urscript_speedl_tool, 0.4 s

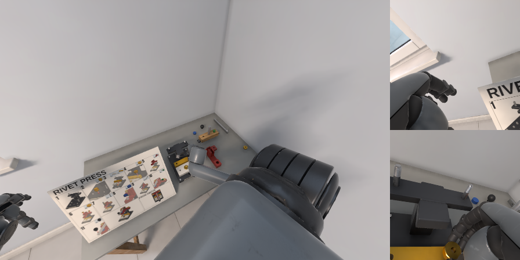R -37 703 436, -19 98 0, 2 0 100, 19, tips 15 30 123, 25 67 124, 6 65 123, -13 40 62. L -545 489 96, 1 100 1, 82 0 -58, 96, tips 17 13 122, 29 -106 123, 6 -107 125, -18 -107 121. Base. Head -44 47. Camera 1547, 0 73 69, 100 0 0

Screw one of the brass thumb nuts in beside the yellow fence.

speedl(in_tool([0.004, -0.001, 0.000, -0.29, 0.01, 1.41]), a=5) # right
rq_move(243) # right
set_thumb([-0.005, -0.028, 0.008]) # right
set_index([0.002, 0.019, 0.004]) # right
set_middle([0.000, 0.011, 0.002]) # right
set_ring([0.000, 0.000, 0.001]) # right
speedl(in_tool([0.000, 0.000, 0.000, 0.00, 0.00, 0.00]), a=5) # left
rq_move(0) # left
set_thumb([0.000, 0.000, 0.000]) # left
set_index([0.000, 0.000, 0.000]) # left
set_middle([0.000, 0.000, 0.000]) # left
set_ring([0.000, 0.000, 0.000]) # left
set_base([0.000, 0.000, 0.000])
set_head([0.00, 0.00])
